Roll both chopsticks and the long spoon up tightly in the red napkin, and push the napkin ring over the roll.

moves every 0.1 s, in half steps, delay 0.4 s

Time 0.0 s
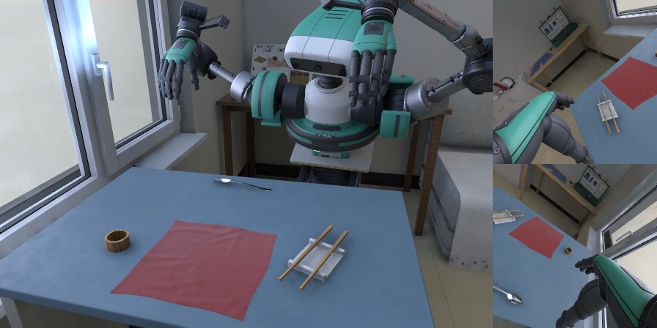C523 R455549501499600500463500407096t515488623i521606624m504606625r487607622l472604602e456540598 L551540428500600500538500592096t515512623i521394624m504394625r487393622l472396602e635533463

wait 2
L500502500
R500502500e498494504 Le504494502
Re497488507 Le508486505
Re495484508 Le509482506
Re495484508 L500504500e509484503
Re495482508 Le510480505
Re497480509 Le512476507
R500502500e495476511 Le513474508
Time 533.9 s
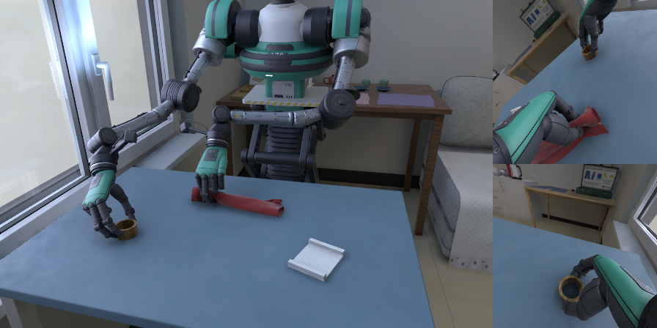C523 R423615434545588486470500404045t515515624i524575625m506575625r490542556l478542551e444561538 L468616470500600500527499596002t514467625i524450626m506450626r490460562l479461556e560568507

Ll500499498
hold
Lr499499499
Ll500499499
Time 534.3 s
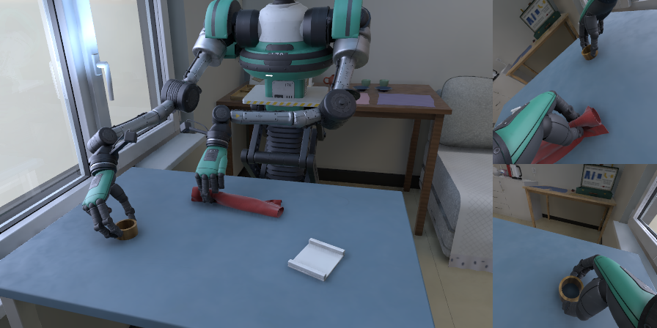C523 R423615434545588486470500404045t515515624i524575625m506575625r490542556l478542551e444561538 L468616470500600500527499596002t514467626i524450626m506450626r491460558l479461553e560568507

Lr499498499
hold
Ll500499500
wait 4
R502472499
R503444501
R501442508500504496500
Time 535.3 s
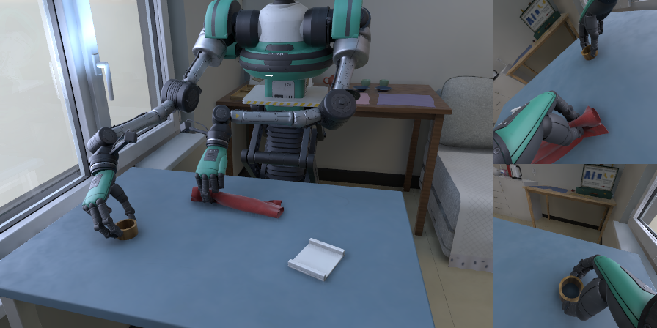C523 R423615434545588486470500404045t515515624i524575625m506575625r490542556l478542551e444561538 L468616470500600500527499596002t514467625i524450626m506450626r490457556l478458551e560568507

R504454516503508490500 L502502499501500502500
R506466528506514476500 L504494499502500506500
R509478541508520465500 L506486500502500512500
R510486550510524460500 L506478500504500518500
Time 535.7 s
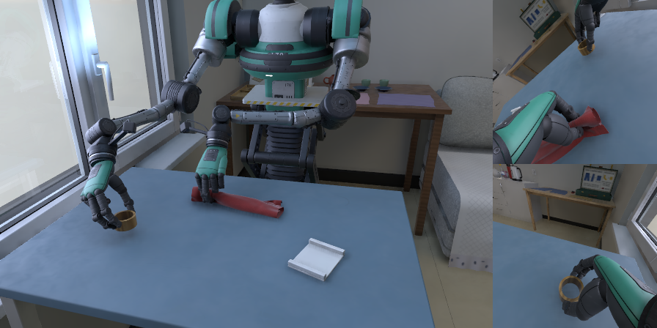C523 R423606435545588485469500405045t515515624i524575625m506575625r490542556l478542551e444563541 L468616470500600500527499596001t514467626i524450626m506450626r490457556l478458551e560567507

R511488551510526460500 L506474498504500518500
R511490551510526460500 L507474497504500518500
R513492553510526460500e512532544 L508476499505500519500
R515490552510524460500e508528550 L506474498505500519500m499508496
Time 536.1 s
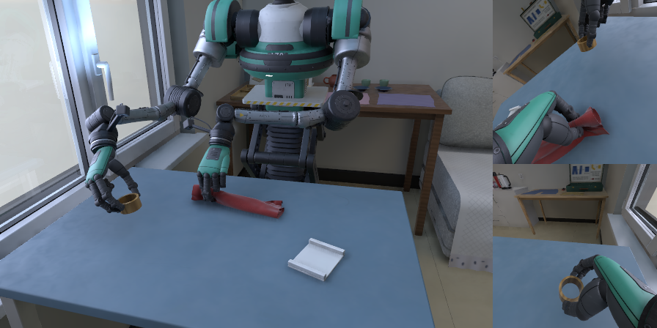C523 R426600442562577482457514411045t515515624i524575625m506575625r490542556l478542551e445569547 L469613470492600503527499596001t514467626i524450626m506450626r490457556l478458551e565569506

R513490551509524460500e513528546 L506474498505500519500
R513490551509526460500e518526547 L506476498504500518500t502482495
R515492552510526460500e512524555 L506478498504500516500
R515490552510524460500e516520554 L504484499504500511500
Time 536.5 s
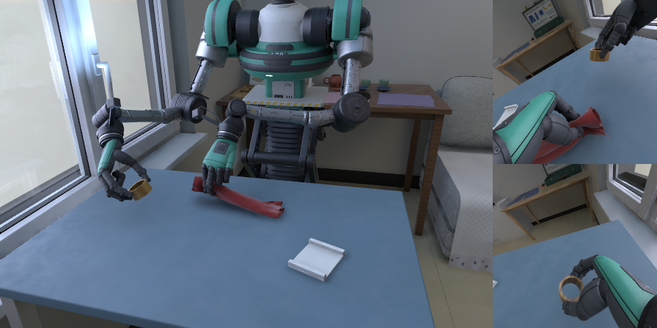C523 R429597453577558473447535423045t515515624i524575625m506575625r490542556l478542551e448576557 L470608470478597506527500596001t514467626i524450626m506450626r490457556l478458551e571570506

R516492554510524460500e517520556 L503496501i499505498
R518492553510524460500e516518560
R515492552509524460500e515514563
R516492549508524459500e517510562 Lt502481495
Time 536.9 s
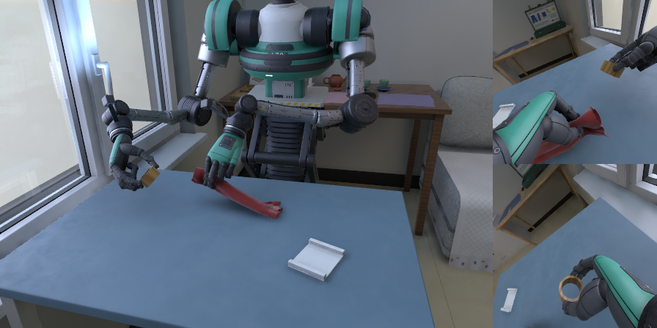C523 R432594464584536460446556437045t515515624i524575625m506575625r490542556l478542551e452581569 L470603469467594510527500596001t514467626i524450626m507450626r490457556l478458551e576571507

R519496544509524460500e519508561 Lt502481494i498505498
R523502534508518469500e516504554 Lm499509496
R527508522505512479500e517504540
R531516508502506489500e511502530
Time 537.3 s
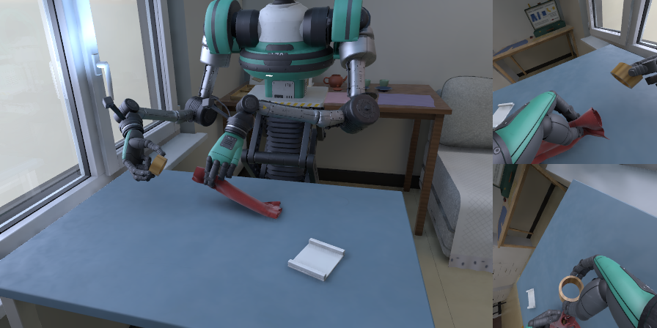C523 R436592475582514445455575451045t515515624i524575625m506575625r490542556l478542551e455585582 L470603469467594510527499596001t514467626i524450625m507450626r490457556l478458551e576571507

R535524497e503498525
R536528493e506498517
R533528492
R522518496
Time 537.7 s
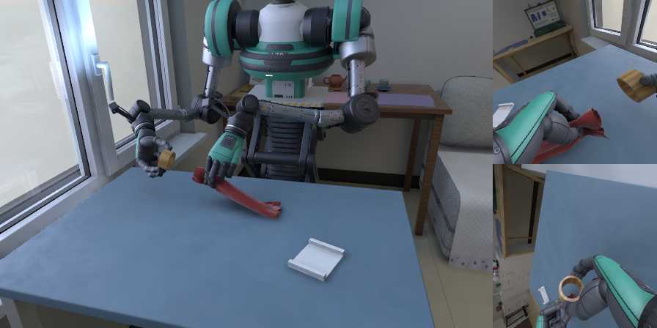C523 R441593480578503437463584459045t515515624i524575625m506575625r490542556l478542551e459585592 L470603470467594510527499596001t514467626i523450625m507450627r490457556l478458551e576571507

hold
R500500500
hold
hold
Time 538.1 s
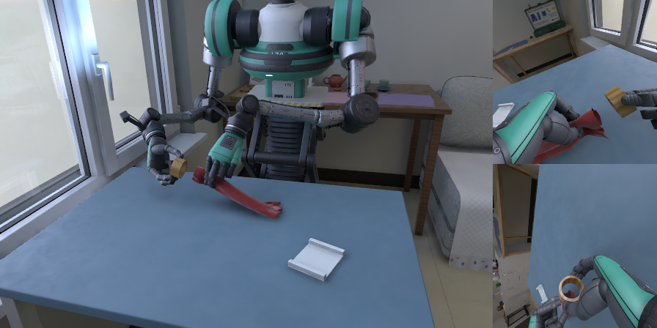C523 R448598478578503437464584459045t515515624i524575625m506575625r490542556l478542551e461585594 L470603470467594510527499596001t514467626i523450625m507450627r490457556l478458551e576571507

hold
hold
hold
hold
hold
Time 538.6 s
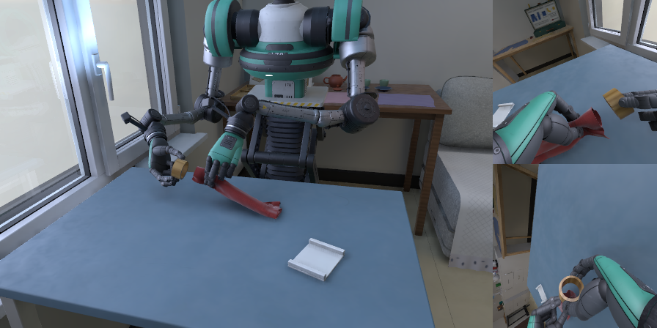C523 R448598478578503437463584459045t515515624i524575625m506575625r490542556l478542551e461585594 L470603470467594510527499596001t514467626i523450625m507450627r490457556l478458551e576571507

hold
hold
hold
hold
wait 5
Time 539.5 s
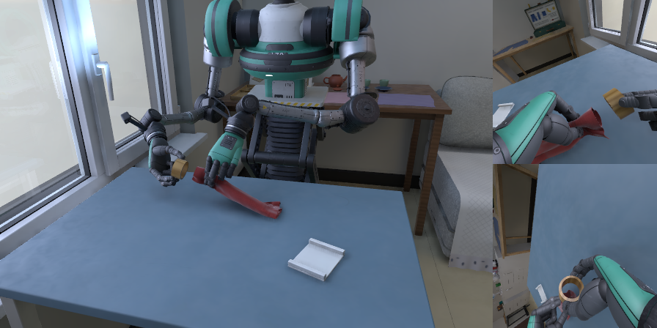C523 R448598478578503437463584459045t515515624i524575625m506575625r490542556l478542551e461585594 L470603469467594510527499596001t514467626i523450625m507450627r490457556l478458551e576571507

hold
hold
hold
hold
hold
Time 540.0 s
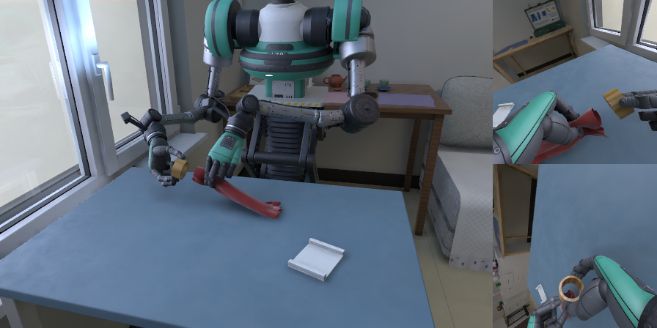C523 R448598478578503437463584459045t515515624i524575625m506575625r490542556l478542551e461585594 L470603469467594510527499596001t514467626i523450625m507450627r490457556l478458551e576571507

hold
hold
hold
hold
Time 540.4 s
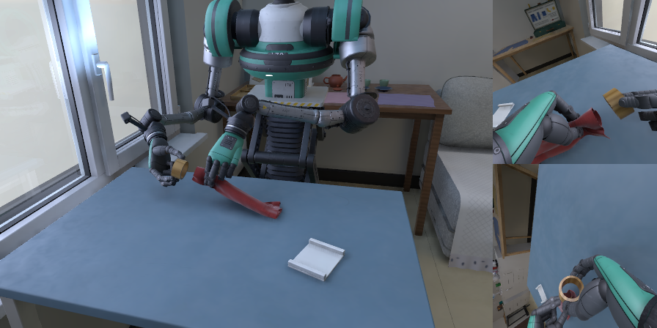C523 R448598478578503437463584459045t515515624i524575625m506575625r490542556l478542551e461585594 L470603470467594510527499596001t514467626i523450625m507450627r490457556l478458551e576571507

hold
hold
hold
hold
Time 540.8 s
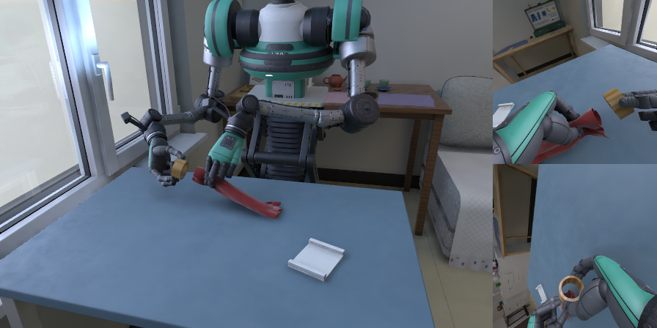C523 R448598478578503437463584459045t515515624i524575625m506575625r490542556l478542551e461585594 L470603469467594510527499596001t514467626i523450625m507450627r490457556l478458551e576571507

hold
hold
hold
hold
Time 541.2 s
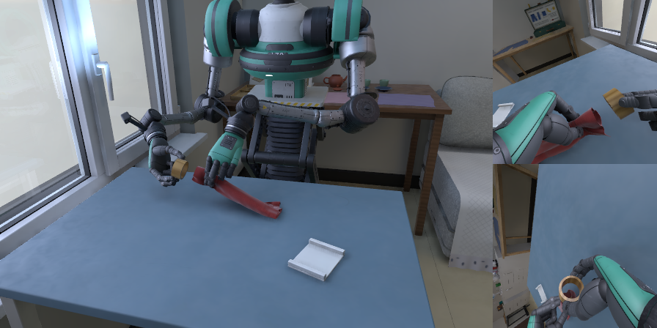C523 R448598478578503437463584459045t515515624i524575625m506575625r490542556l478542551e461585594 L470603469467594510527499596001t514467626i523450625m507450627r490457556l478458551e576571507

hold
hold
hold
hold
hold
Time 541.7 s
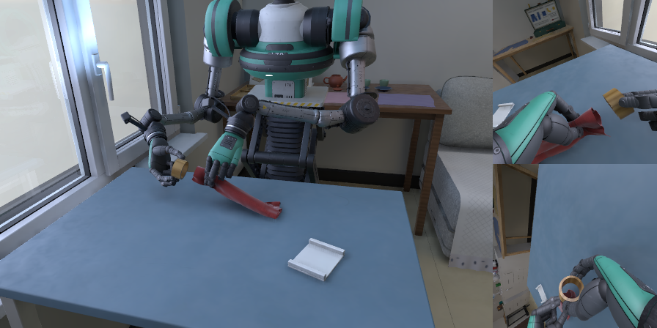C523 R448598478578503437463584459045t515515624i524575625m506575625r490542556l478542551e461585594 L470603470467594510527499596001t514467626i523450625m507450627r490457556l478458551e576571507

hold
hold
hold
hold
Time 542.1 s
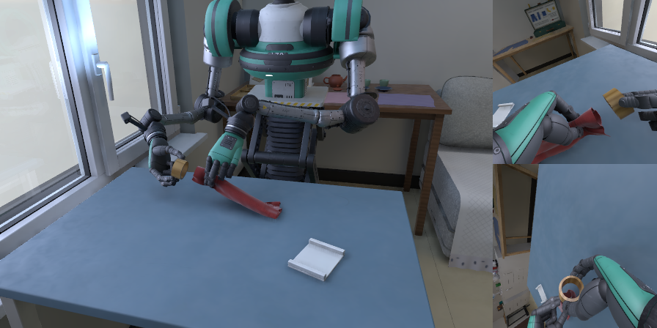C523 R448598478578503437463584459045t515515624i524575625m506575625r490542556l478542551e461585594 L470603469467594510527499596001t514467626i523450625m507450627r490457556l478458551e576571507

hold
hold
hold
hold
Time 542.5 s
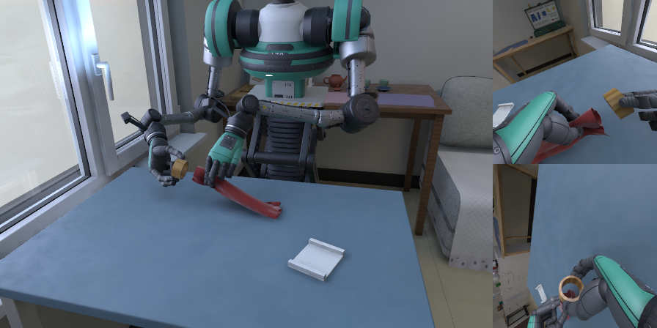C523 R448598478578503437463584459045t515515624i524575625m506575625r490542556l478542551e461585594 L470603469467594510527499596001t514467626i523451625m507450627r490457556l478458551e576571507

hold
hold
hold
hold
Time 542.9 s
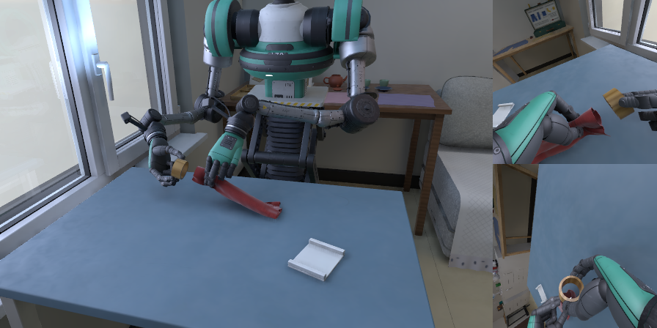C523 R448598478578503437463584459045t515515624i524575625m506575625r490542556l478542551e461585594 L470603469467594510527499596001t514467626i523451625m507450627r490457556l478458551e576571507

hold
hold
hold
hold
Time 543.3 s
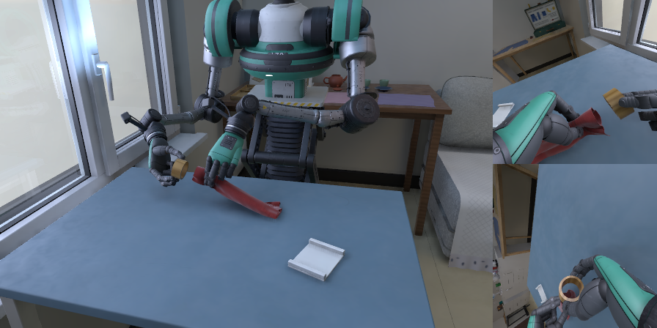C523 R448598478578503437463584459045t515515624i524575625m506575625r490542556l478542551e461585594 L470603469467594510527499596001t514467626i523451625m507450627r490457556l478458551e576571507

hold
R510502509497516497500e518500530 L500496500
R520504518493530494500e536498557 L500494500
R524504523493534492500e545494564 L501492502
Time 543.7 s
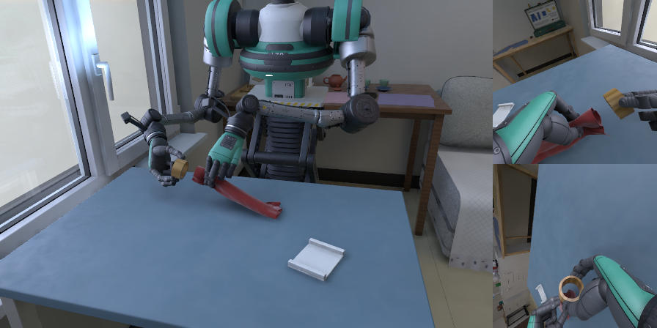C523 R448598478578503437463584459045t515515624i524575625m506575625r490542556l478542551e461585594 L470603469467594510527499596001t514467626i523451625m507450627r490457556l478458551e576571507

R524502523492534490500e548490559 L501492502
R523502521492534490500e552488553 L500494500i499505498
R522504519492536490500e556486547 L500494500
R522504518493534492500e557486538 L500494500
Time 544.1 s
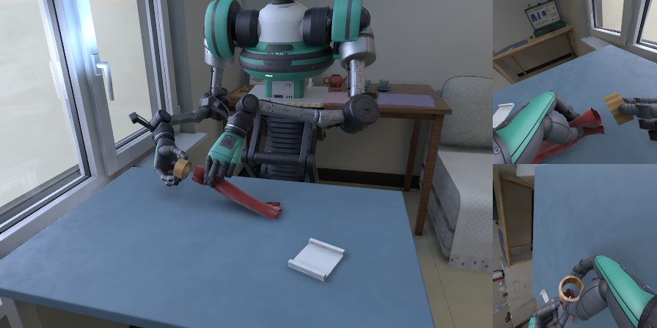C523 R450599481566498425460584463045t515515624i524575625m506575625r490542556l478542551e467585603 L470602470467594510527499596001t514467626i523451625m507450627r490457556l478458551e576571506

R523502515493530492500e556486528 L500494500
R521502509494518496500e534490517
R517504500e507496508
R515506494e494500502
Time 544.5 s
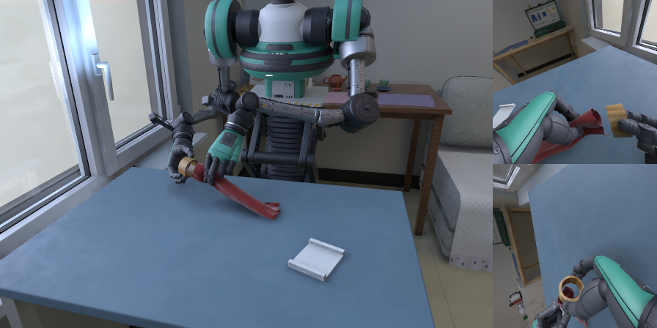C523 R454600484544490411456584469045t515515624i524575625m506575625r490542556l478542551e479582613 L470601469467594510527499596001t514467626i524451625m507450627r490457556l478458551e576571506

R512506493e494500500 L500498500
R507502491e490502495
R501498487t502519497i500492499r500501500e486506490
R499496485e485506489
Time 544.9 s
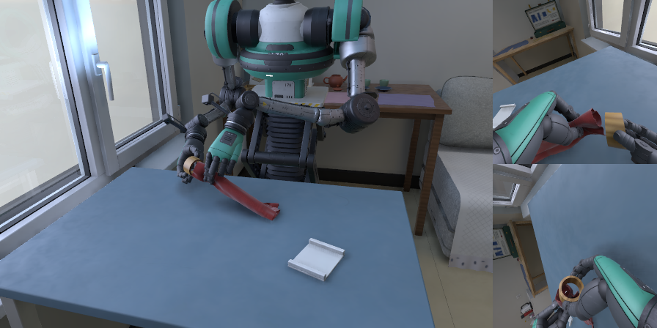C523 R458600485536487408455584471045t515515624i524575625m506575625r490542556l478542551e483581616 L470601469467594510527499596001t514467626i524451625m507450627r490457556l478458551e576571506

R498494484e485506489 L500500500
R499492485e485506489
R500492487e488506490
R499494492
